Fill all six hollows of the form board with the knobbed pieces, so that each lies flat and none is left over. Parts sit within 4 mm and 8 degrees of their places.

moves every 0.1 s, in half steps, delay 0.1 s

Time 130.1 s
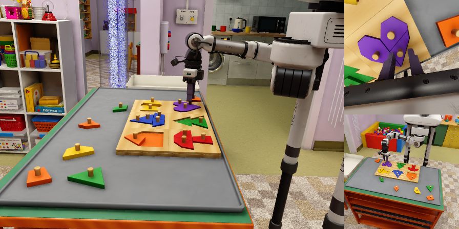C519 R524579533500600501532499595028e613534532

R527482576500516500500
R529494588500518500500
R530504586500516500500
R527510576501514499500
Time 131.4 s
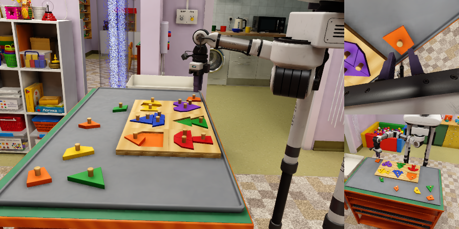C519 R532580561501600501548499587028e615534531

R488540505
R497524500
hold
R500500500
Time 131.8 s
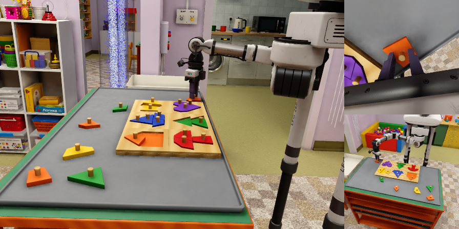C519 R529587562501600501548499588028e614537531

R500498500501500501472
hold
R500500500
hold
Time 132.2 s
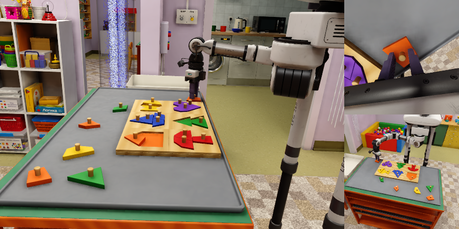C519 R529587562500600501548499588028e614537531

hold
hold
hold
hold
R497476494
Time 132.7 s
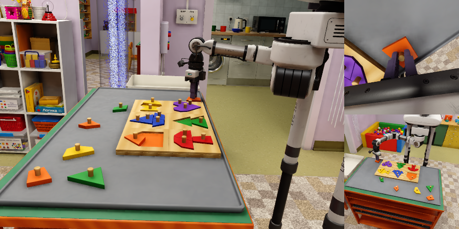C519 R529587562500600501548499588013e614537531

R495452483e496486501
R486446453500502500500e497478500
R478458423e493480501
R470472403
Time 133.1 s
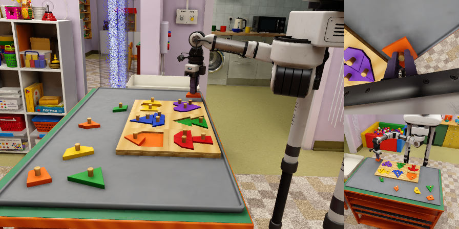C519 R527579555500600502549499587013e614533531

R467480397
R467490394
R467492394
R466494392
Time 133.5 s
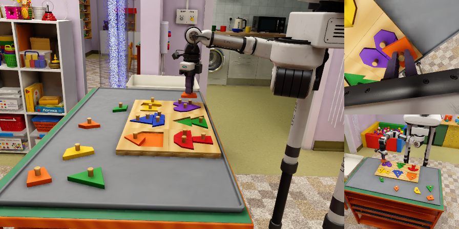C519 R520575534500600502549498587013e609530533

R467496394
R466496395497502500500
R466498395
R467498394
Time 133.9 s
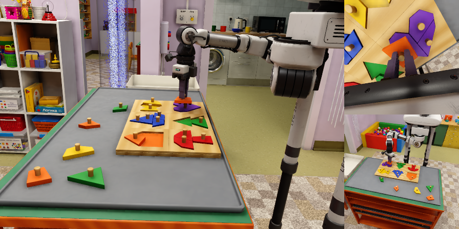C519 R513574512500600501550499587013e598527534

R467500394500500500500e422494504
R467500394e415488499
R466500395e411484495
R466500395e406484489
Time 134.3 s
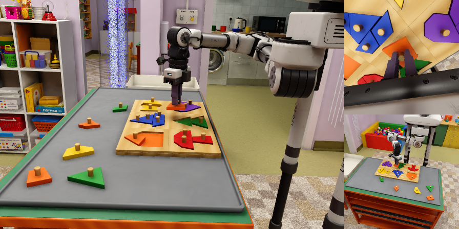C519 R505574489500600502550499587013e580524535

R467500394
R467502394500502500500
R467504394
R466506395
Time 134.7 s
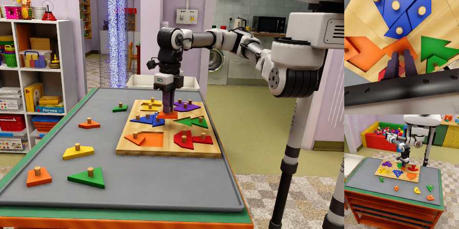C519 R498574467500600502551499586013e558520530

R466506395
R469510401
R472516411
R481522441
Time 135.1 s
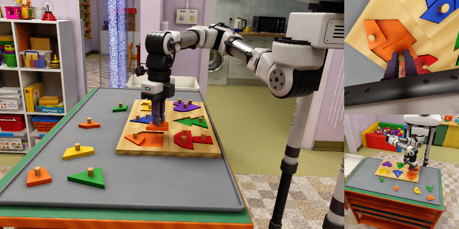C519 R491576446500600502551499586013e538518519

R491526470499500501500e472516485
R498518491e492520500
Re499510501
R500500500
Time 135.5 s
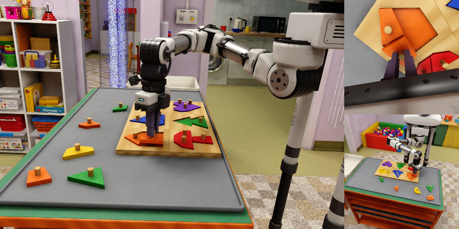C519 R489580440499600501551500586012e534521518

hold
hold
R500502500
hold
R500504500
